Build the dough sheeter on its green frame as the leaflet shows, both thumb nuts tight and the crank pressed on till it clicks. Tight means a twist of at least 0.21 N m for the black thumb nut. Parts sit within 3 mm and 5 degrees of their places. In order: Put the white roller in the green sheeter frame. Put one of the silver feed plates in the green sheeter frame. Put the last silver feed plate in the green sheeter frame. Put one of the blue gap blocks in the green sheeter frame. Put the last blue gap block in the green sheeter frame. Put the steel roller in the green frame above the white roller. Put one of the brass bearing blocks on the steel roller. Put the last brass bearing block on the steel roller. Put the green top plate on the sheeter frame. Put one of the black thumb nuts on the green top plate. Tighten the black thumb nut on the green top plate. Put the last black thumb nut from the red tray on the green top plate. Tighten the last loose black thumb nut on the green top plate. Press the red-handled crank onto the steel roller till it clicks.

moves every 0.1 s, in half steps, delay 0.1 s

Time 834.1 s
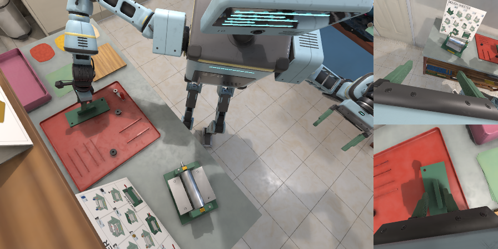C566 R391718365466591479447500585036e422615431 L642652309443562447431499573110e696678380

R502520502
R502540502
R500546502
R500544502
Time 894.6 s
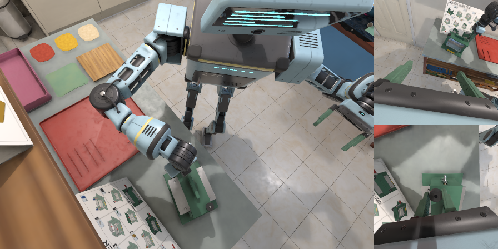C566 R510701287500600500580500560029e449648332 L642652309443562447431499573110e696678380

R500512500
hold
hold
hold
R502504500500546500500
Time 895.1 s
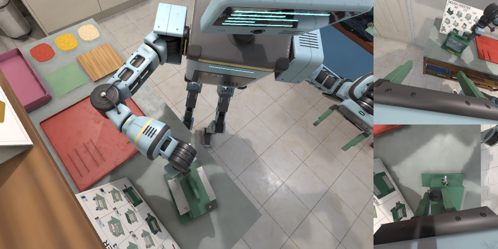C566 R510702286500600500580500560029e449649332 L642652309443562447431499573110e696678380

R502504500500592500500
R502504500500610500500e500500500
R500504500500612500500
R500504500500614500500
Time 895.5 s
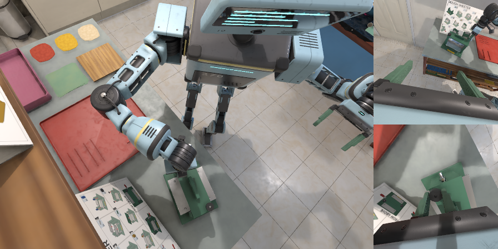C566 R510702287500600500599500511029e449649332 L642652309443562447431499573110e696678380

R500504500500614500500
R500504500500612500500
R500502500500612500500
R500502500500614500500e500502500
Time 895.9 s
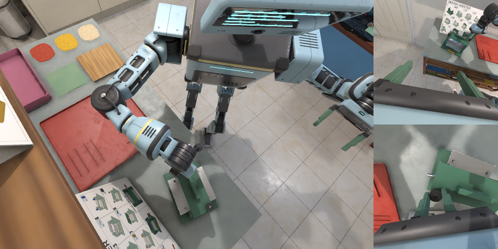C566 R510702287500600500575500433029e449651333 L642652309443562447431499573110e696678380

R500502500500612500500
R500502500500612500500
R500502500500612500500
R500502500500612502500
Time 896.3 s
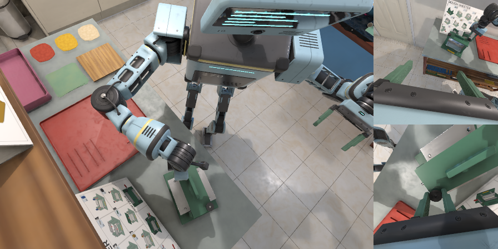C566 R510703286501600500500500400029e449652333 L642652309443562447431499573110e696678380

R498502500500612502500e500502500
R500502500500612500500
R500502500500612500500
R500500500500612500500
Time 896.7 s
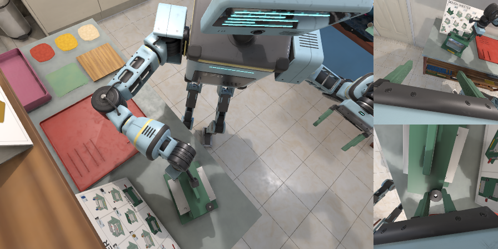C566 R510703286501600500419500441029e449653333 L642652309443562447431499573110e696678380

R500500500500612500500
R500500500500612500500e502502500
R500500502500612500500
R500500502502612500500
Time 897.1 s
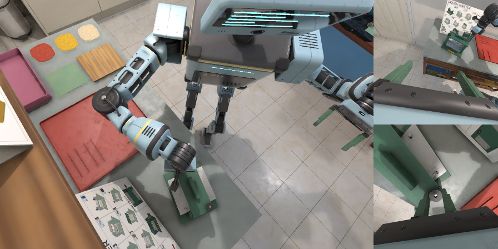C566 R510703286500600499401500511029e449654333 L642652309443562447431499573110e696678380

R500500502502612500500
R500500502500610500500
R500500500500612500500
R500500500502612500500e504502497
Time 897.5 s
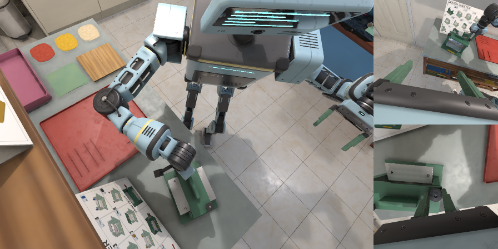C566 R510703287500600499450501587029e450657333 L642652309443562447431499573110e696678380

R500498500502604500500
R500498500502564500500
R500498500500524500514
R500498500500504500510
